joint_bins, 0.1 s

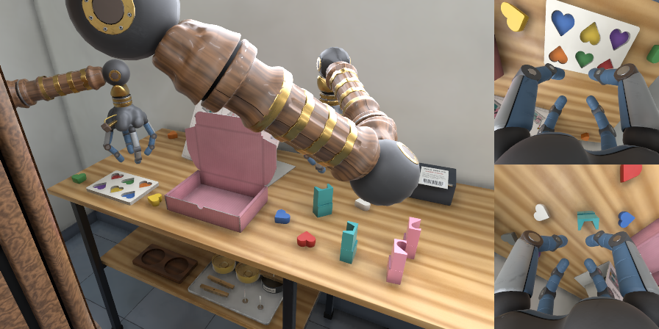R joints 60 52 -79 103 54 -106 -56, 651 -336 946, 0 0 -100, 0 100 0, 55, tips 0 -38 179, 37 0 179, 0 37 179, -37 0 179. L joints 76 57 -104 124 55 -98 19, 511 304 905, 1 1 -100, -86 51 0, 70, tips 0 45 179, 44 0 179, 0 -44 179, -44 0 179. Torso joints 428. Base. Camera -242 -589 1425, 76 44 -47, 48 -87 -4

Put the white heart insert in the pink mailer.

128 128 128 128 128 128 128 73 128 128 128 128 128 128 128 128 128 128 128 128 131 129 119 135 124 131 124 91 128 128 128 128 128 128 128 128 128 128 128 128 127 128 128 128
